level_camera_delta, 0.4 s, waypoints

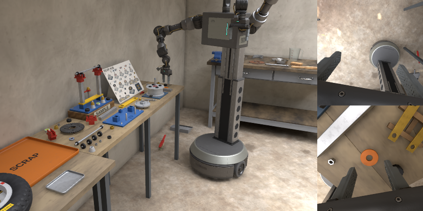R 68 726 2566, 0 100 0, -66 0 75, 55. L 521 244 1909, 0 100 0, -69 0 72, 110. Base. Camera 785, 0 35 94, 100 0 0

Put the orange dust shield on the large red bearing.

R498547497500500500500 L500501499500500500500 B500500500
